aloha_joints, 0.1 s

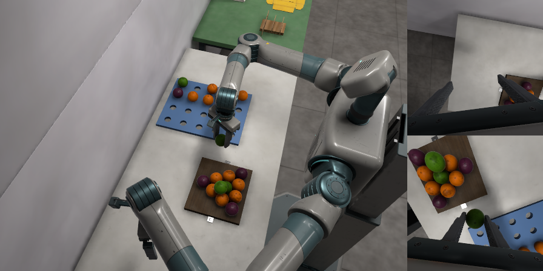R joints 84 17 -84 117 86 -97 33, 471 4 931, 1 -1 -100, 92 -39 1, 52. L joints 105 75 -87 106 -82 106 -124, 502 505 1073, 0 0 -100, 41 -91 0, 128. Torso joints 685. Camera 244 782 2079, 21 -54 -81, -92 -40 2
[1.827, 1.311, -1.512, 1.844, -1.422, 1.847, -2.161, 1.00, 1.458, 0.290, -1.467, 2.036, 1.497, -1.692, 0.570, 0.40, 0.685]

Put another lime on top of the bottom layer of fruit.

[1.828, 1.311, -1.512, 1.844, -1.422, 1.847, -2.161, 1.00, 1.461, 0.137, -1.484, 2.045, 1.500, -1.690, 0.733, 0.39, 0.684]
